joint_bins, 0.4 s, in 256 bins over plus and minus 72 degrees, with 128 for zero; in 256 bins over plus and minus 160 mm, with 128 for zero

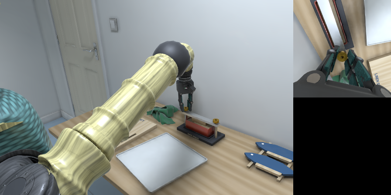R joints 110 -4 37 52 -37 -68 -15, 954 70 130, 0 -1 -100, -75 66 0, 27. Torso joints 560. Base. Camera -14 -638 730, 64 66 -41, 69 -72 -9

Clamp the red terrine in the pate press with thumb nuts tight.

130 125 120 128 138 130 176 45 128 128 128 128
